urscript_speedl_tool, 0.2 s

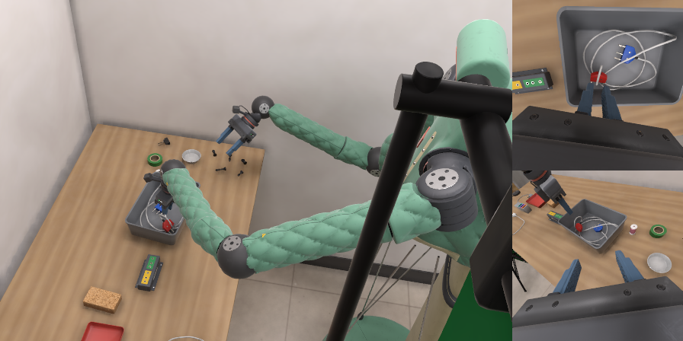R -14 1454 1578, -66 62 -43, -55 0 84, 64. L -208 1543 1329, -15 99 8, 49 0 87, 16. Camera 1675, 5 71 71, 100 -7 0

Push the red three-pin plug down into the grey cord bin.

speedl(in_tool([0.000, 0.000, 0.001, 0.01, 0.01, 0.01]), a=5) # right
rq_move(107) # right
speedl(in_tool([0.016, 0.010, 0.137, -0.03, -0.15, 0.00]), a=5) # left
rq_move(217) # left
